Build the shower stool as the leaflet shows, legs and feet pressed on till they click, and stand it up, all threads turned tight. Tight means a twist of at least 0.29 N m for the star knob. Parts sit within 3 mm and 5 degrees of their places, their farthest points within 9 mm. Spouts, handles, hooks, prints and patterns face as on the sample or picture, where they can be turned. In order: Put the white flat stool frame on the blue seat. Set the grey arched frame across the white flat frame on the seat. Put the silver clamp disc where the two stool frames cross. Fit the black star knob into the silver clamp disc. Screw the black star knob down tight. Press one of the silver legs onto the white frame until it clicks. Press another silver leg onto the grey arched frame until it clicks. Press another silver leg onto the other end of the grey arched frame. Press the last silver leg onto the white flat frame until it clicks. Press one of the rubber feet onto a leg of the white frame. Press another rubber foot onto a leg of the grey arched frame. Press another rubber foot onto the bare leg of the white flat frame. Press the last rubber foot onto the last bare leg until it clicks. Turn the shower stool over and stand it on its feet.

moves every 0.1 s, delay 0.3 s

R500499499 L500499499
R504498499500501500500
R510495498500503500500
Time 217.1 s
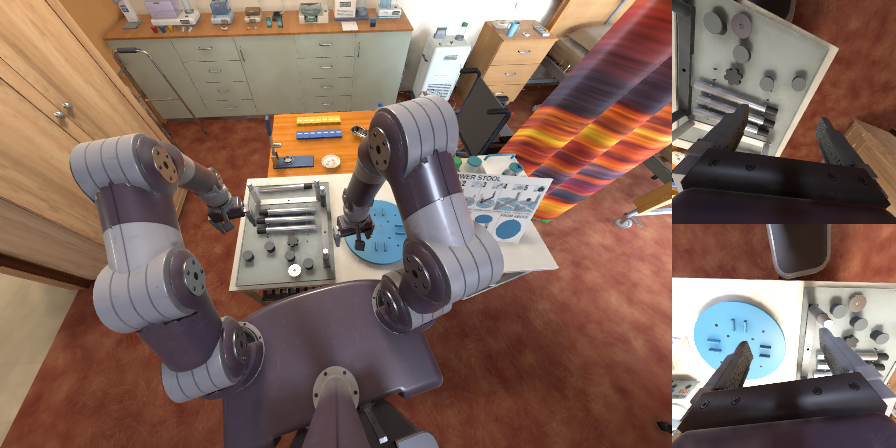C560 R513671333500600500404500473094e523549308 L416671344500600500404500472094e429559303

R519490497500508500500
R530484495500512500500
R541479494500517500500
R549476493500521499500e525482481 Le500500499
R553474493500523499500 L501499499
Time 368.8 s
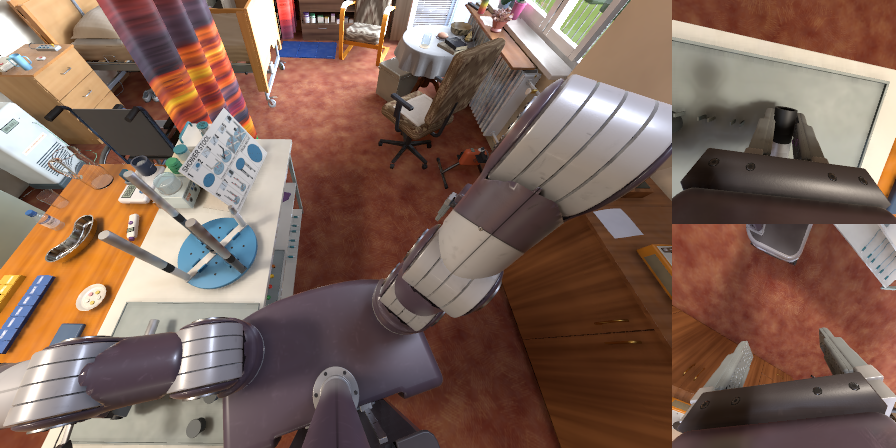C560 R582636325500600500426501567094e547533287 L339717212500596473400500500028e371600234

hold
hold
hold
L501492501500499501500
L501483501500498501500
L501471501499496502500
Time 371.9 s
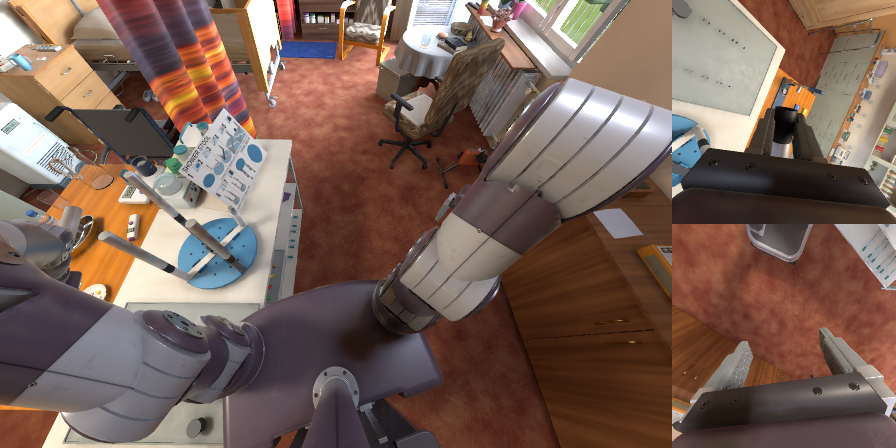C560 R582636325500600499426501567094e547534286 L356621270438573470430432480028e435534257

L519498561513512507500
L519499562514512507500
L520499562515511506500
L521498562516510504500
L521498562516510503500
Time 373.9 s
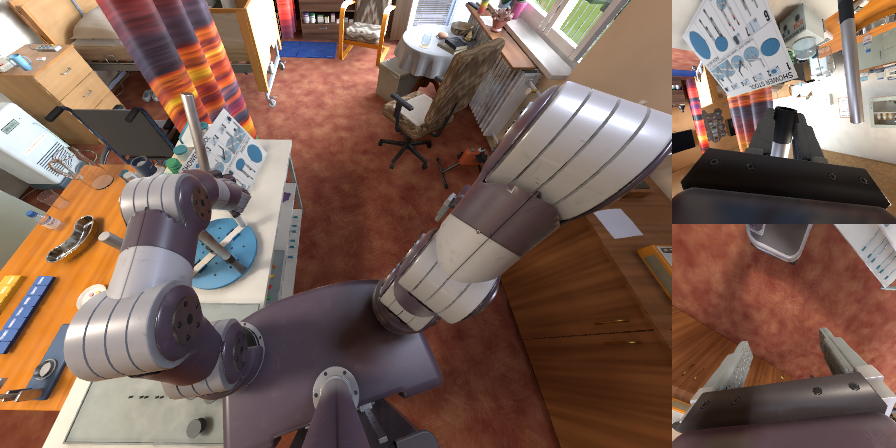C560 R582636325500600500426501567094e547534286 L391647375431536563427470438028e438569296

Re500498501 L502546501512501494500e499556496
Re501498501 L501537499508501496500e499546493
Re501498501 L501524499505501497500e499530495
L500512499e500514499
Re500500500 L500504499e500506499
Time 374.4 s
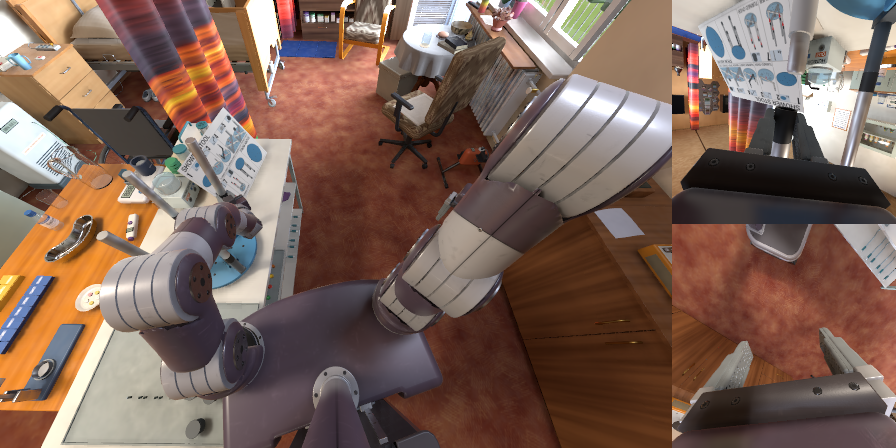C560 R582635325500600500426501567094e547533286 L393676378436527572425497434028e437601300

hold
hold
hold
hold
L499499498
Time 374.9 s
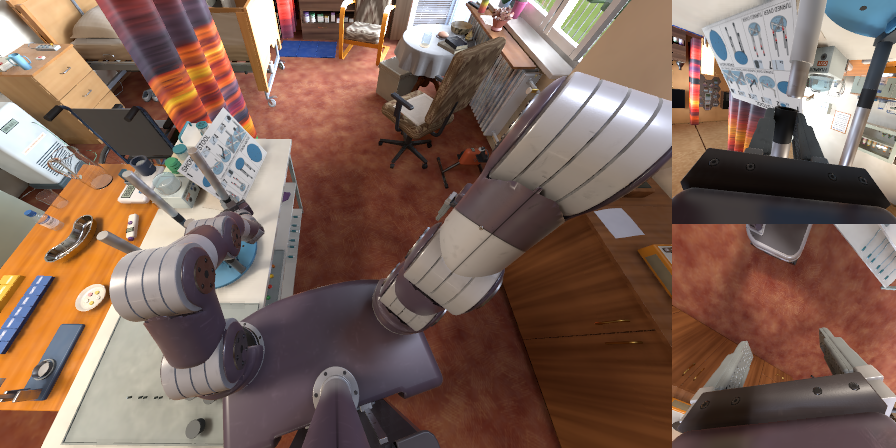C560 R582635325500600499426501567094e547533286 L393679378436526573425499434028e436605300

L499499497
hold
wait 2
L499501498
L499503498
L498505497
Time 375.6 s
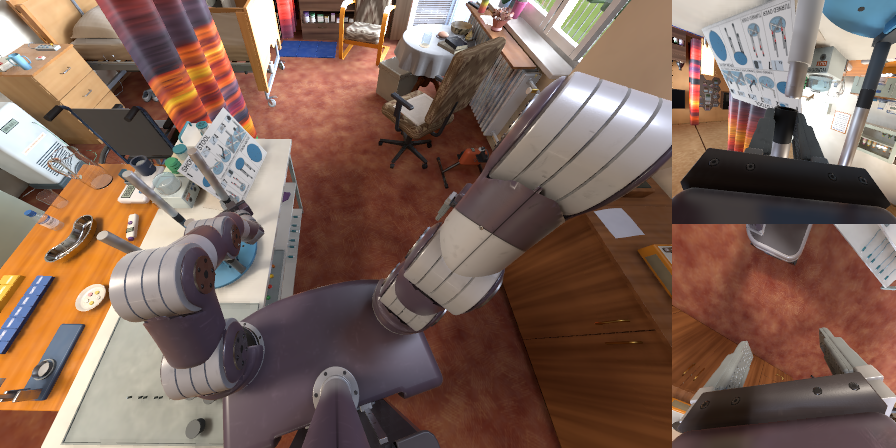C560 R582635325500600499426501567094e547533286 L393679377437526573425499434028e436605300

L498506496501500499500
L499508497
Re500499500 L499508498e500510498
L500507498e501508498
Re500500500 L500506498e500507499
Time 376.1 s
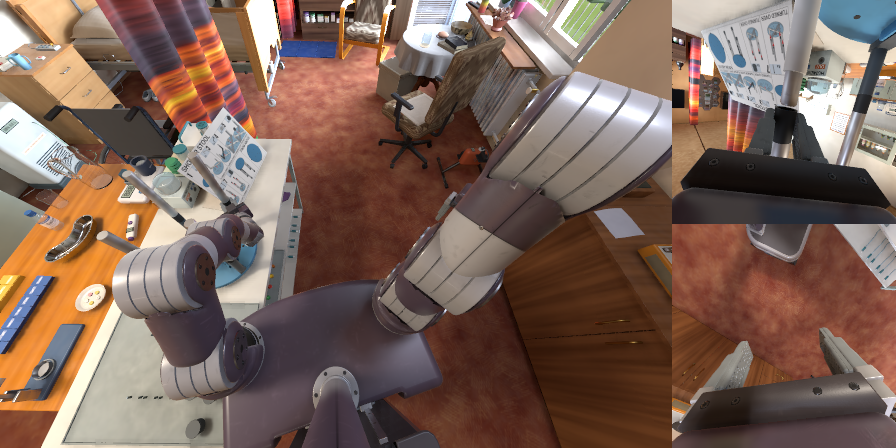C560 R582635325500600499426501567094e547533286 L392683376437526573425500434028e436608300

L500503499e500503500
L500501499e500501500
Le501500500
hold
hold
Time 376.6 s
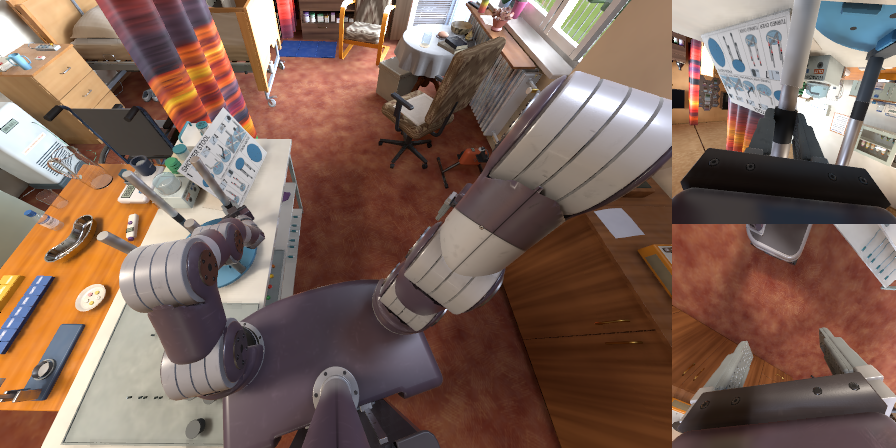C560 R582635325500600499426501567094e547533286 L392686376437526573425500434028e436611299

L500502499
L500505498
Re500499500 L500510498e501512498
Re500498500 L500514499e501516498
Re500498500 L500513498e500513500
L500509498500500500522e500507501
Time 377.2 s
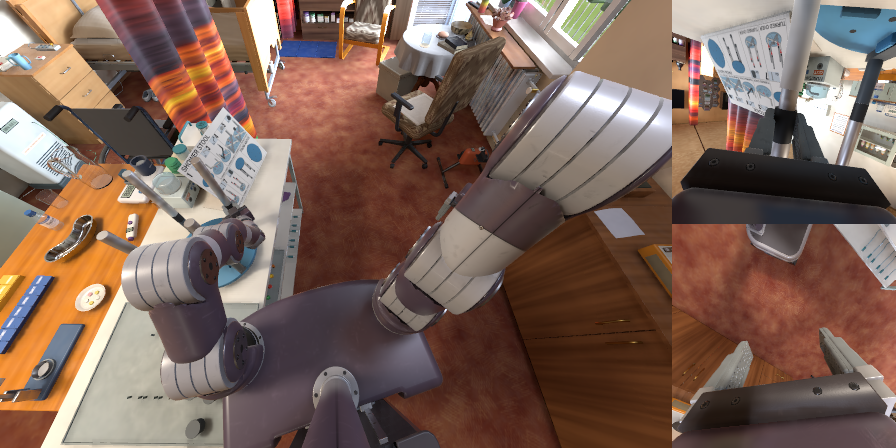C560 R582635325500600499426501567094e547533286 L392688376437526573425500434028e436614299

Le501503500
L500497498
L500485499
L500472499
L500457500
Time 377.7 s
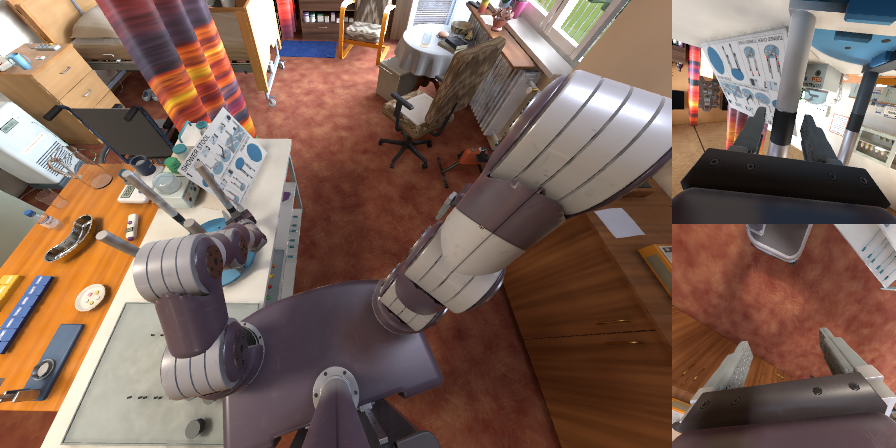C560 R582635325500600499426501567094e547532286 L392692376437526573425500434050e436617299

Re500499500 L499446499e501451494
Re500498500 L499440499e501445496
Re499499501 L499440499e502448491
L498440500
L498439500
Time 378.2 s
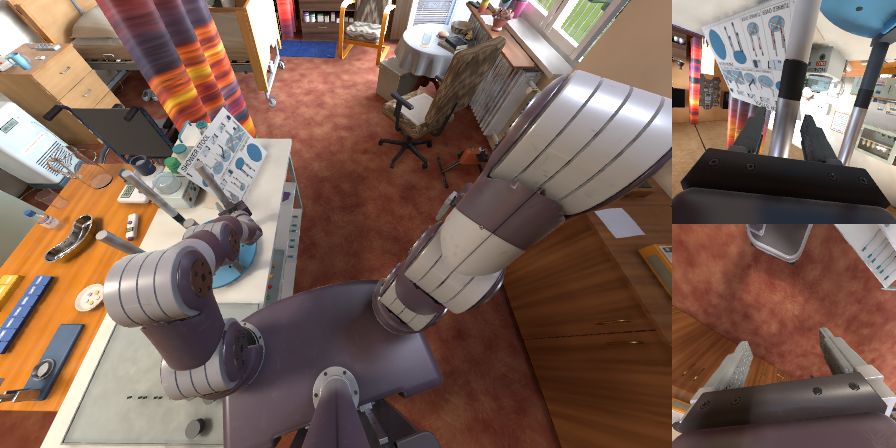C560 R582635325500600499426501567094e547533286 L392675376437526573424500435050e436602296

L499441499
L499442499
L499447499
L499454498
L500466498
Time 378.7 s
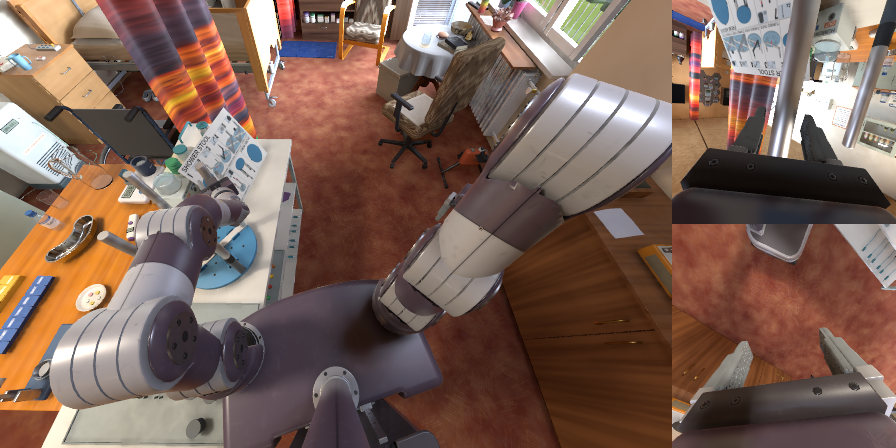C560 R582636325500600499426501567094e547533286 L392641376437526573424500435050e438574286

L500480498500499500460
L500489499500499500460
L500495499500500500460
L500499499500500500486
L500502498
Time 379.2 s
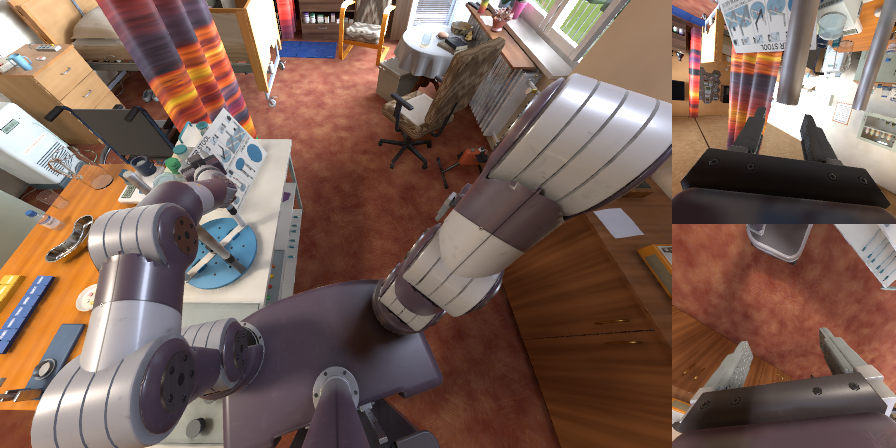C560 R582636325500600499426501567094e547533286 L392623376437526573425500434044e439566280

L500504499
L499507499
L499510499
L500512499
L500514499
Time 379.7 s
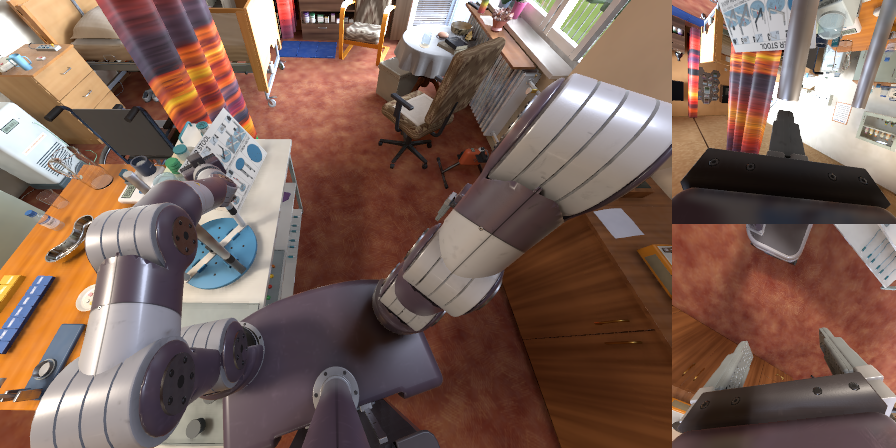C560 R582636325500600499426501567094e547533286 L392623376436526572425500434000e440566280

L500517498
L500523498
L499528499
L498531499
L497533499
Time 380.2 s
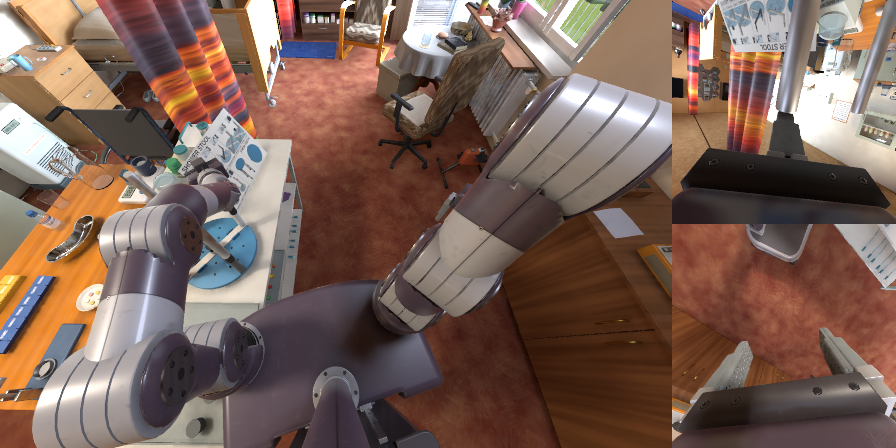C560 R582636325500600500426500567094e546533287 L391627377436523573425501434000e438570284

L496503504500500500510
L496503504499500499505
R497499503
hold
hold
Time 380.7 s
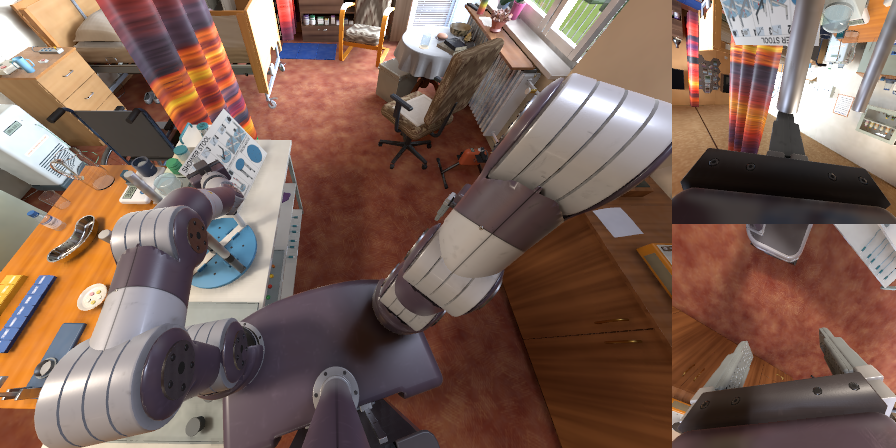C560 R582636326500600500426500567094e546533288 L391627378435517574425501434007e438572285

hold
L499502499
L498501500
L498497499
L498492498498500501500
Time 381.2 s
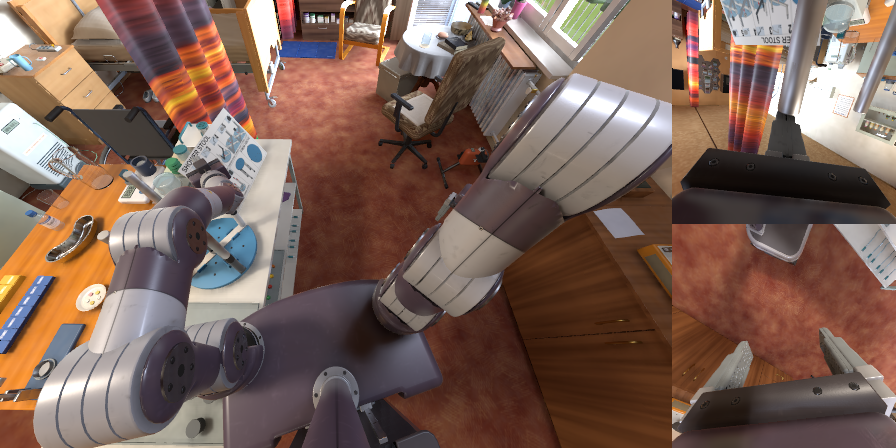C560 R582636325500600500426500567094e547533287 L392627378435518574425501434000e439571283

L495484496495500504500
L491480492491500507540
Re500500500 L486478488486500511540e497478493
Re500501500 L481478485481501515540e496472495
Re500502500 L478479483477501518529e495470497
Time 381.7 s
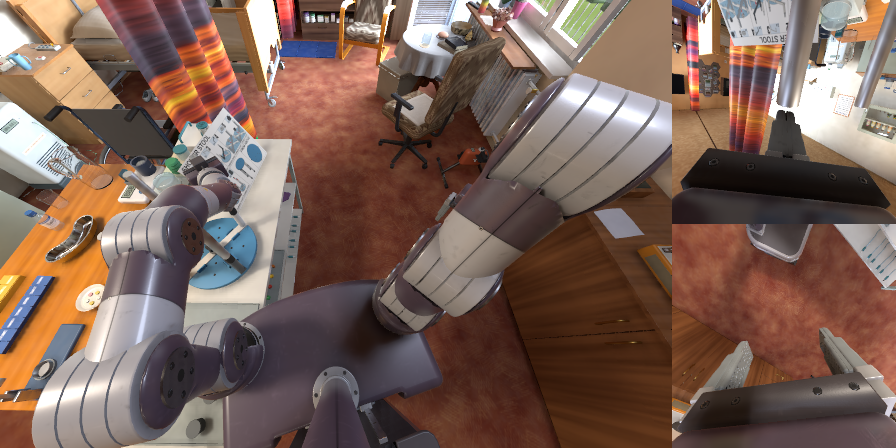C560 R582636325500600499426501567094e547533286 L391622376435520573425495434000e439567280

Re500502500 L476480482475501519500e495471497
Re500502500 L476480481474502519500e495474495
L476480479473502519500
L477481477473502518500
L479484475473502516500
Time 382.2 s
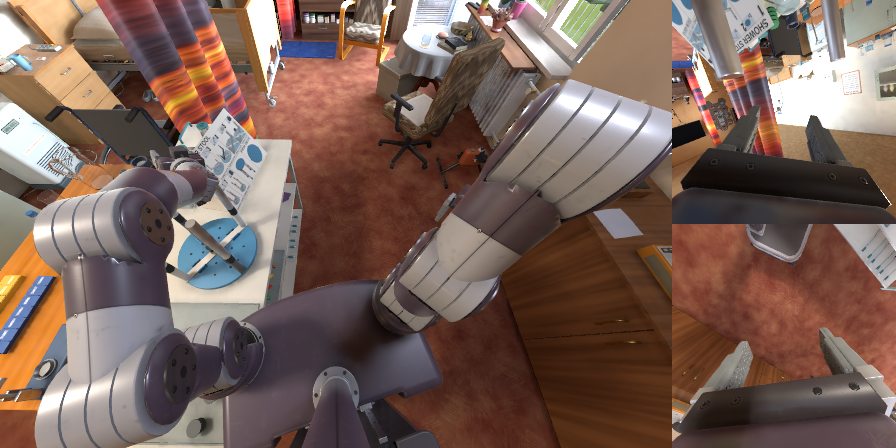C560 R582637325500600499426501567094e547534286 L381613369430526566430453445065e437555278

L479488471472503516500
L480493466471503515500
L482498460471503514500
L483502454471503514500
L484506449471503513500
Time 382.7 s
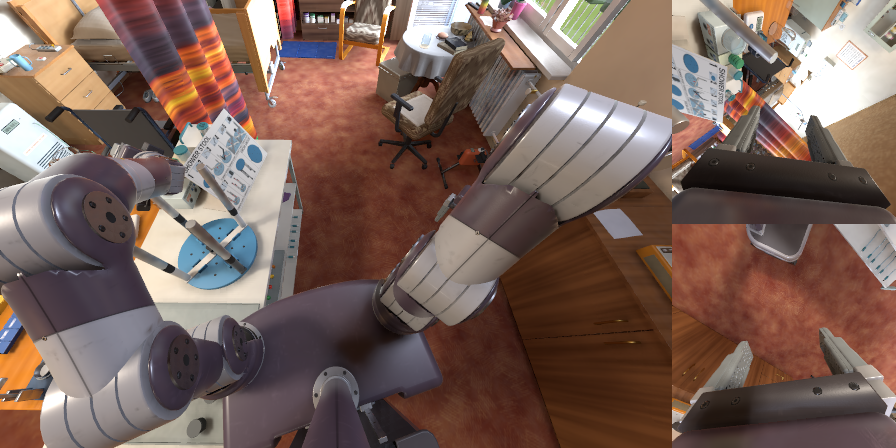C560 R582637325500600499426501567094e547535286 L368604354424535554453412490065e436543270

L484508444469503511500
L484510441468502510500
L485510440468502509500
L486509440468502507500
L487509438468501505500
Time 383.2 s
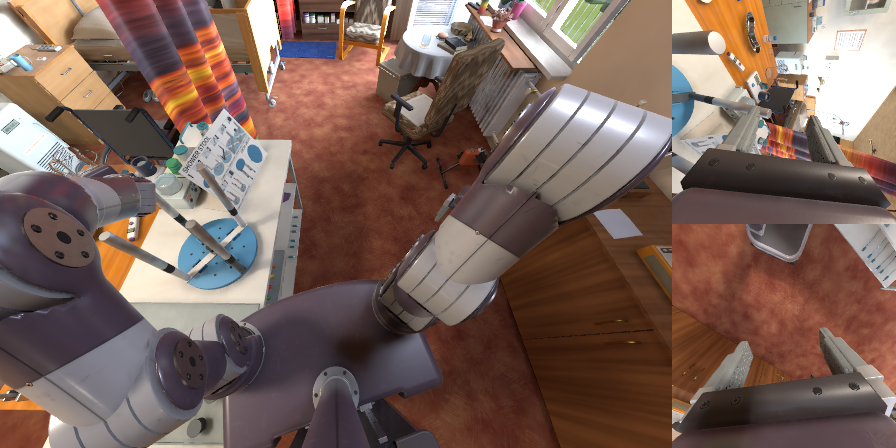C560 R582637325500600499426501567094e547535286 L360606328418543538476414544065e438538260

L488509437469500503500
L490510435470500501500
L492509435470500499500
L494509436471499497500
L496510436472499495500
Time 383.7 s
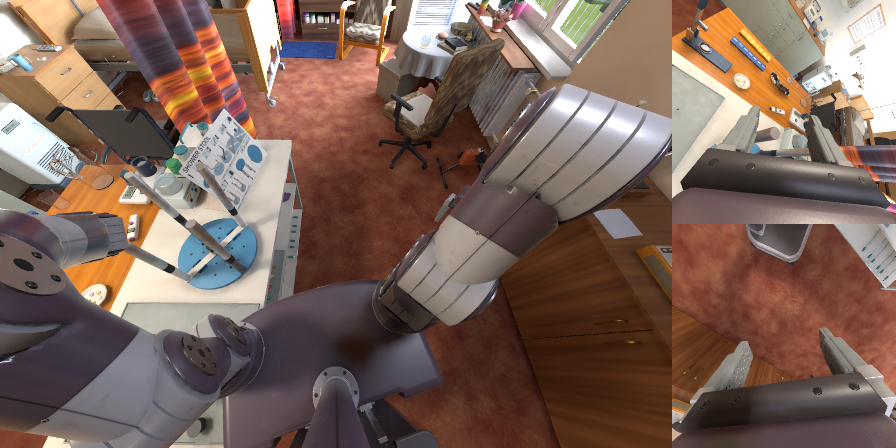C560 R582637325500600499426501567094e547535286 L354610298415550518486447583065e441535253

L499511436472500494500
L502514439472501492500
L505518444472502490500
Re502497502 L508526450472505488500e492501502
L511533456473509486500
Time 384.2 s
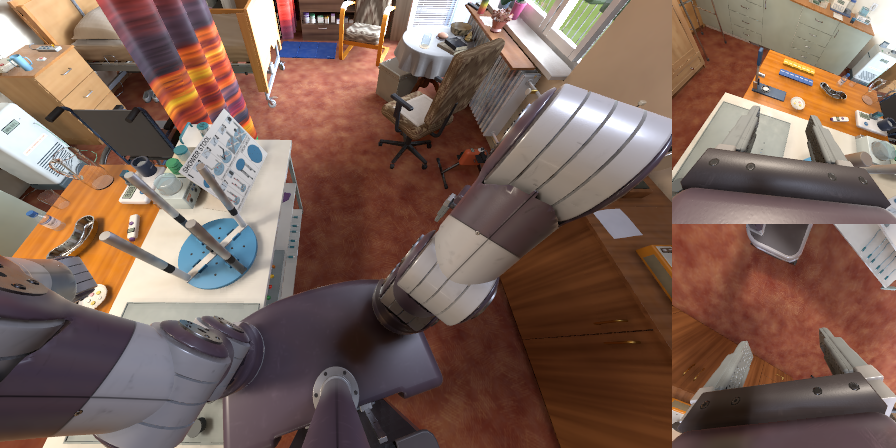C560 R582637325500600500426500567094e547535286 L352616261420558488488503599065e443533250

L513537463474511485500
Re500501500 L515541468475512484500e463507501
L516544471476513483500e461512499
L517545472478514482500
L519545472479515480500
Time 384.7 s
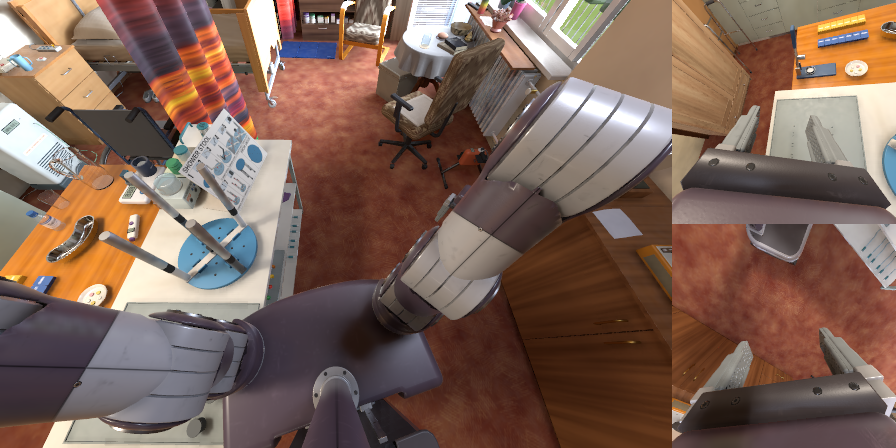C560 R582637325500600500426500567094e547534287 L357632236431566469511551586065e431536250

Re500499500 L520545473480516480500e466525490
L520545475482517480500e468528487
Re502497502 L522544475483517479500e465530484
L522545475484517478500e463532481
Re500499501 L522545477485518477500e470535480
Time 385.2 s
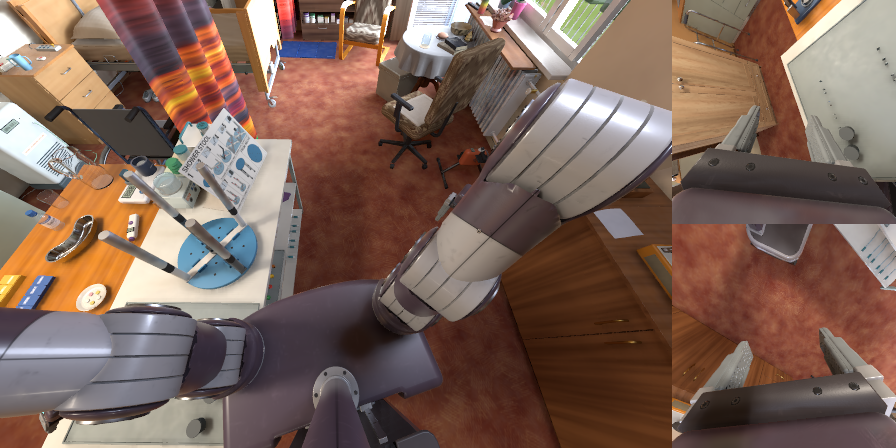C560 R582636325500600500426500567094e547534286 L367653223445573461549567556065e416544247

Re500500500 L523545478487518477500e481537480
Re500498500 L524544479489518477500e487537479
L524544481490519477500
L524544482491520477500
L522544484493520478500
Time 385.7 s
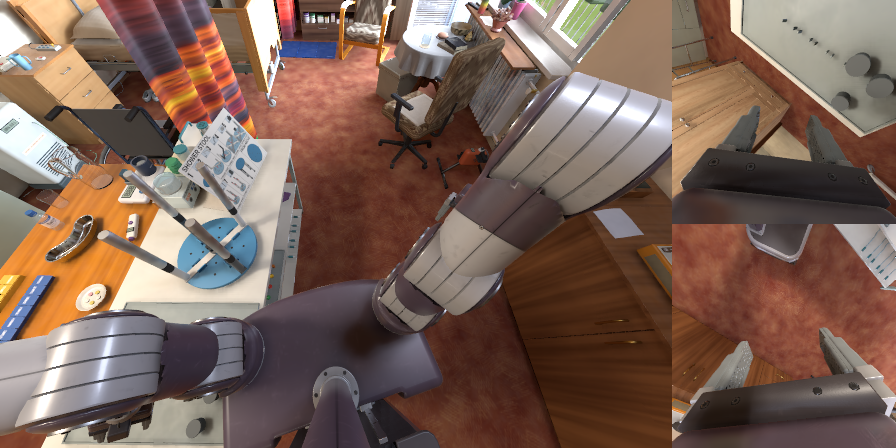C560 R582635325500600500426501567094e548533287 L380680209464582455589545510065e399566234

L519541486495517481500
L514535490497513485500
L510528494498509490500
L506517498499504495500
L503508500
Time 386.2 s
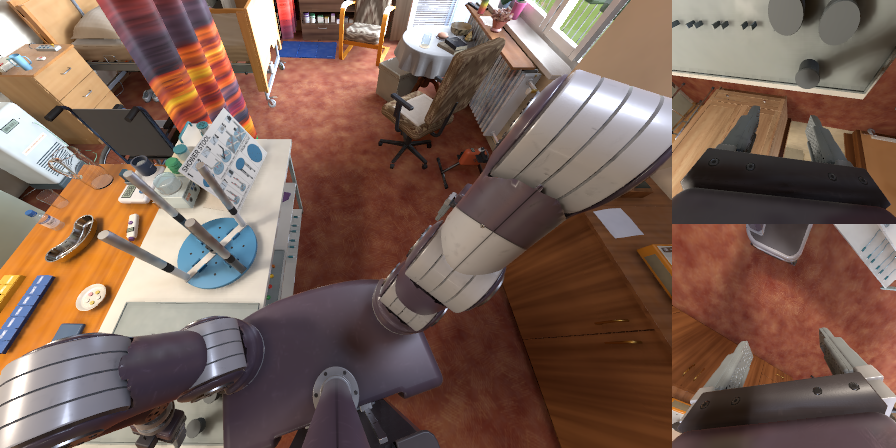C560 R582636325500600500426500567094e548533287 L390701201480586454597510476065e392583223

L500503501
hold
hold
hold
hold
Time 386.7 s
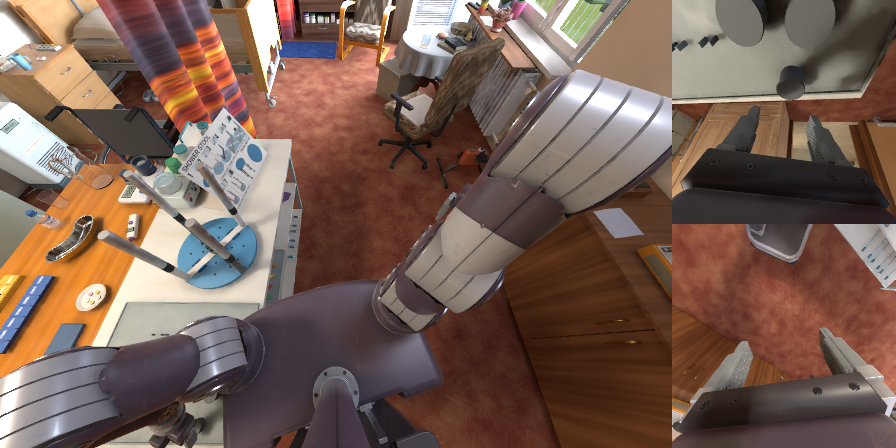C560 R582636325500600500426500567094e548533287 L393710199484587454595500468065e389592220

L501499501
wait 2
L501504502
L502510502
L503517502499500501500
L504522503
L502523503
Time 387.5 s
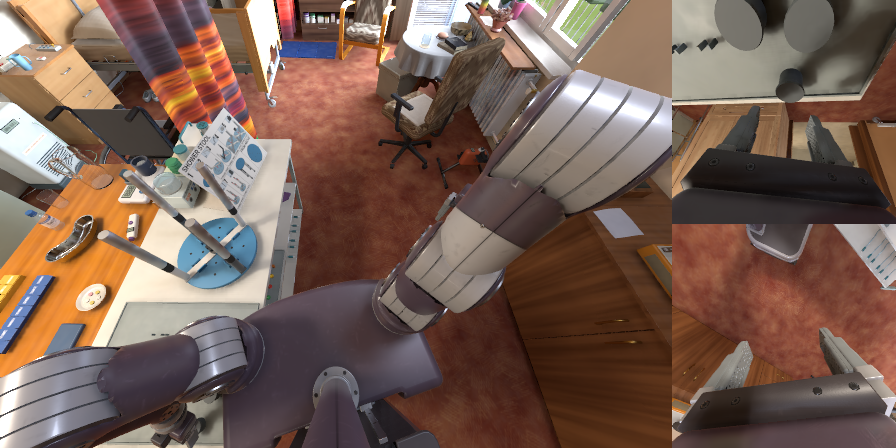C560 R582636325500600500426500567094e548533287 L394712200485587454595500468065e389593220

L501521502
L501516501
L501511500
L500506500
hold
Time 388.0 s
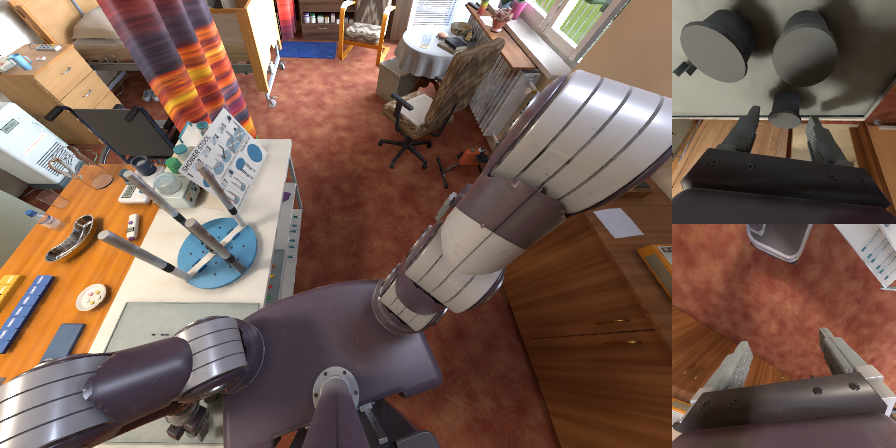C560 R582636325500600500426500567094e548533287 L395723200484587453595500468065e388605220

L500500501
L501500501500500500468
hold
L500499500
hold
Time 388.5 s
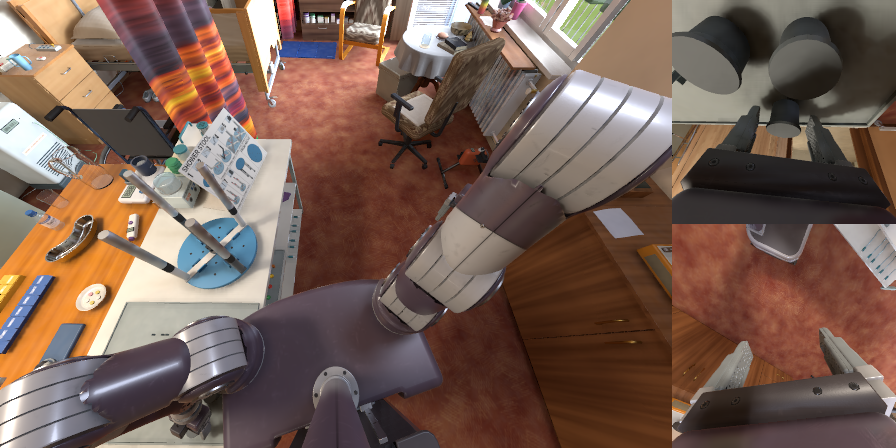C560 R582636325500600500426501567094e548533287 L395726200484587453595500468053e388609220

L500499500499500500492
hold
hold
hold
L500499501500500500490
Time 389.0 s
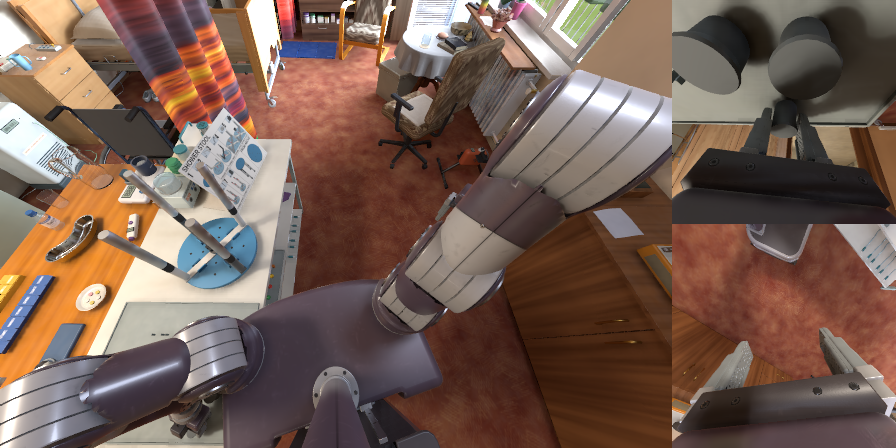C560 R582636325500600500426500567094e548533287 L395726200484586452595500468034e388609220

L501495501500500500490
L501490500
L500491500500500500503
hold
hold
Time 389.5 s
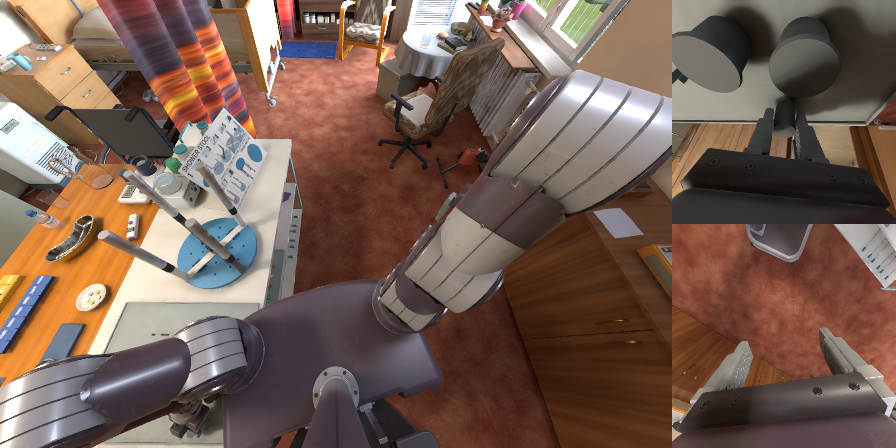C560 R582636325500600500426501567094e548533287 L395724200484586452595500468029e388607220

L500499500500499500536
L500497500500497502500
L501495499500493504500
L502491498500487506500
L503487498501481509500e506488507
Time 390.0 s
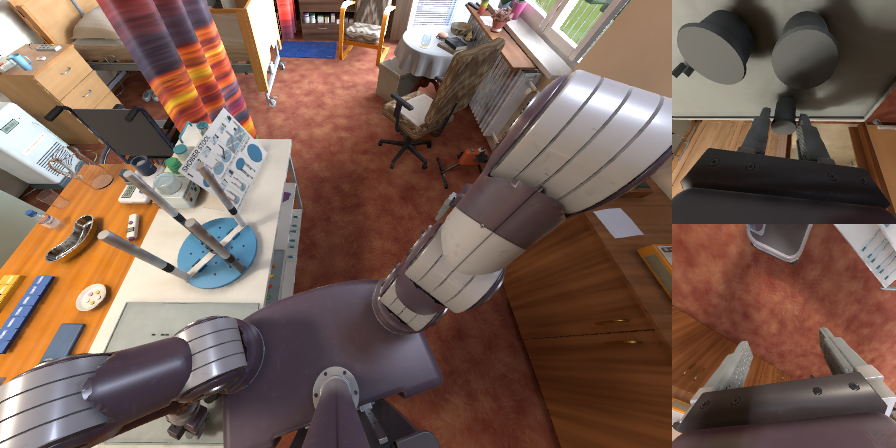C560 R582636325500600500426501567094e548533287 L395723200484586452595501470065e388606221

L503484497501475512500e509485510
L503482496500472514500e511484512
L503482497500472515500
L503482497500472515500
L503483497500472515500
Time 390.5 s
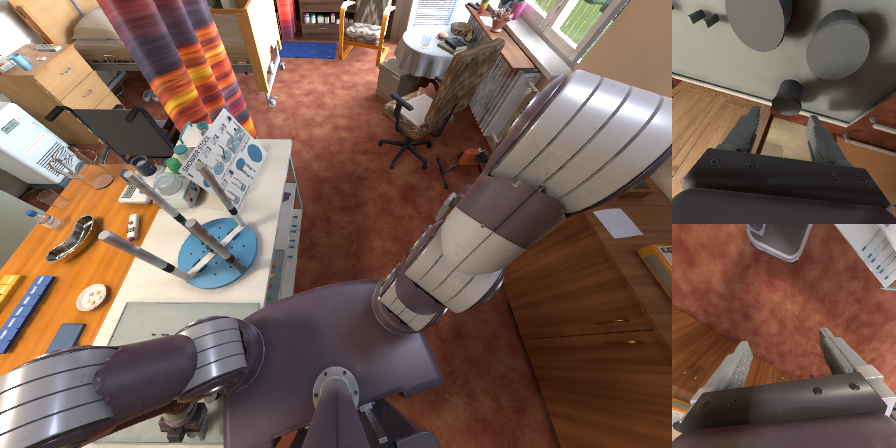C560 R582636325500600500426501567094e548533287 L396716199488584447598519508065e391600224

L504483497500472516500
L504482497500473516500
L504483497499474516500
L503483497499473516500
L503483498499472516500
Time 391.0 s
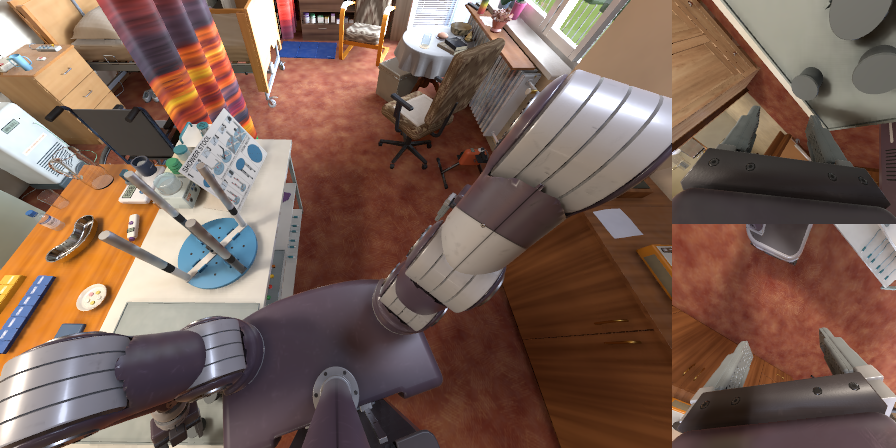C560 R582636325500600500426501567094e548533287 L398707197493581442571545554065e394591228

L504483498499473517500
L504483498498474517500
L504483498498474517500
L504483498498473517500
L504483498498472518500
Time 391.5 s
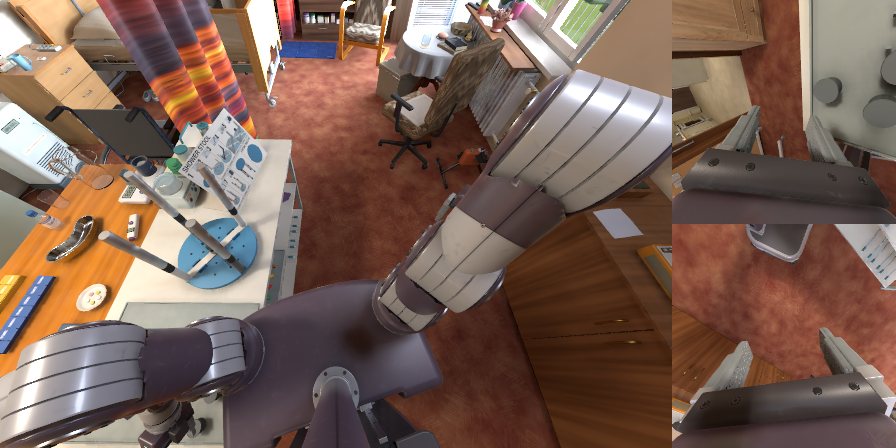C560 R582636325500600500426501567094e548533287 L399697195499578438518562577065e398583231

L504483499497473518500
L504484499497474517500
L504484499497474517500
L504484500497474518500
L505485500497474518500
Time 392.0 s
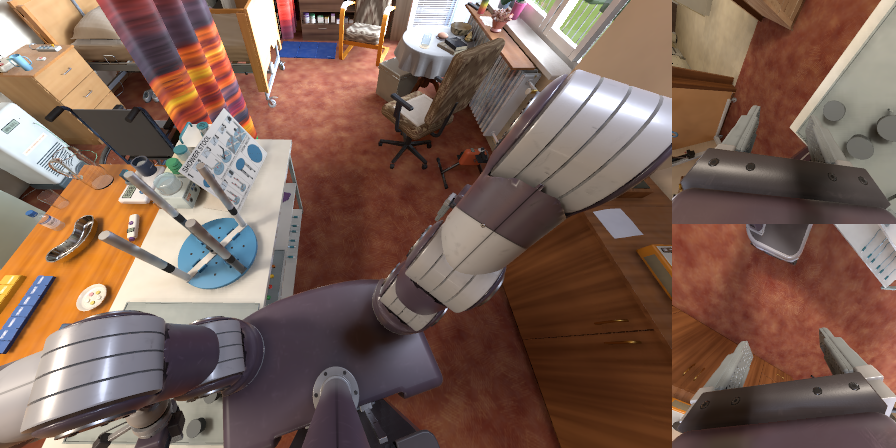C560 R582636325500600500426501567094e548533287 L401689195505576435463562570065e401577234

L505485500496475517500
L504485500496475517500
L504484500496474518500
L504485500496473518500
Re500501500 L503486500495474518500e505490502
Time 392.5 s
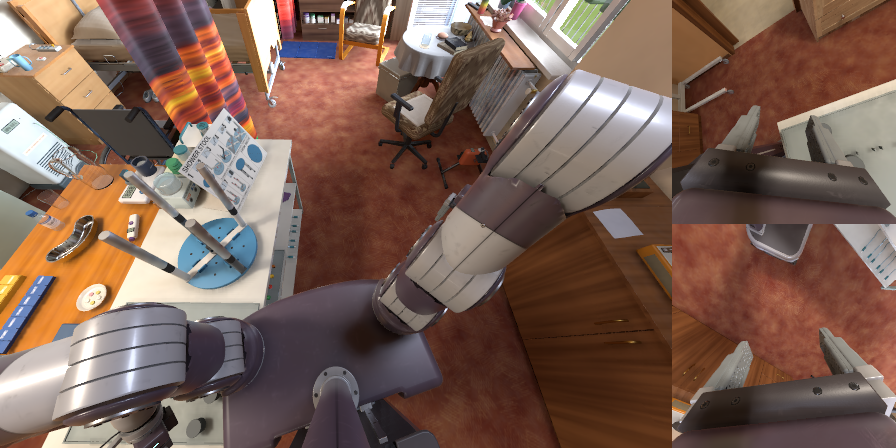C560 R582636325500600500426501567094e548533287 L403681194511574434418544536065e407570236

L502488500495475517500e502492501
Re500501500 L500490499495474517500e499493500
L499492499495474517500e500496499
L497494498494474517500e499497499
L495495498494474517500e495499497
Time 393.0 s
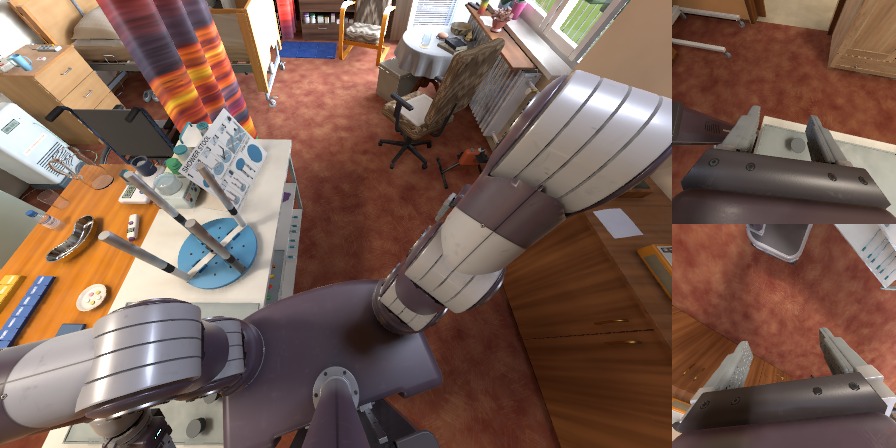C560 R582636325500600500426500567094e548533287 L405673194519574435402509482065e411563238

L493498498494474517500e493501497
L491499497494473518500e494503498
L491500497493473517500
L491500497493473517500
L491500498493474517500
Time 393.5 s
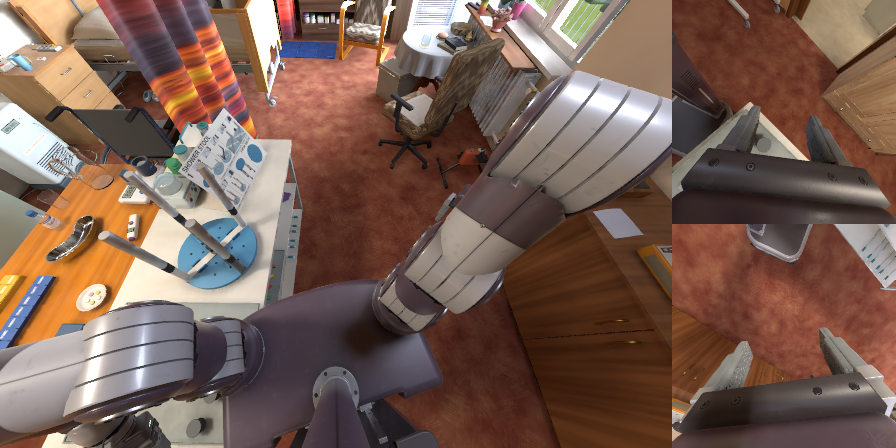C560 R582636325500600499426500567094e548533287 L402671193526574438422478441065e409563237

L492500498492474516500
L492501499492474516500
L492502499492474516500
L494504500492474516500
L497507501492474516500
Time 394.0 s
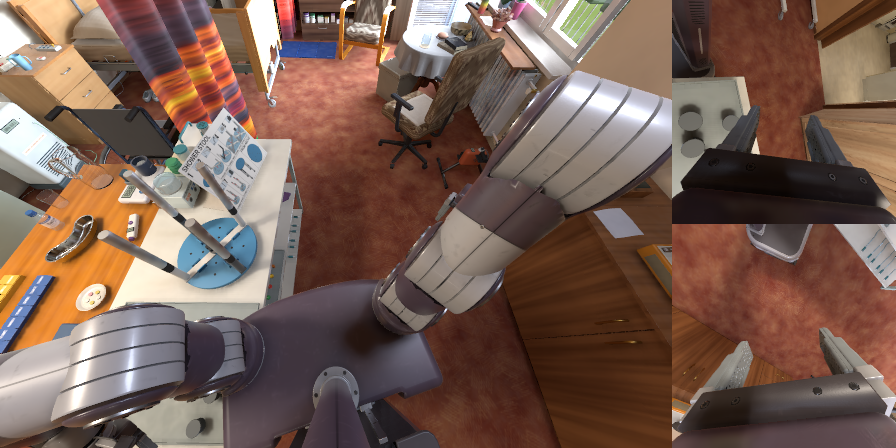C560 R582636325500600500426500567094e548533287 L397671192534575443477448418065e406566235

L499510502491473516500
L501513503491473516500
L502514504491473515500
L502514504491473515500
L502515504491473515500
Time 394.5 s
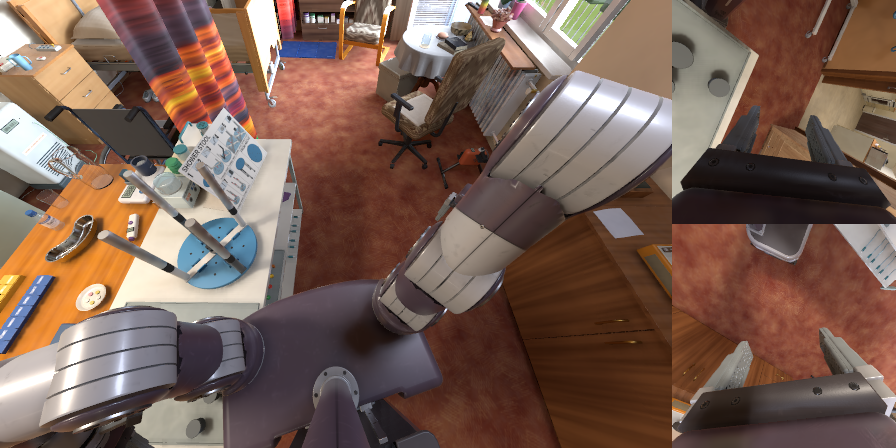C560 R582636325500600500426500567094e548533287 L395676192539577449535436431065e404571234

L502515504491473515500
L502515505490472514500
L501515505490472514500e493511495
L501515505490472514500e493509495
L501515505491473513500
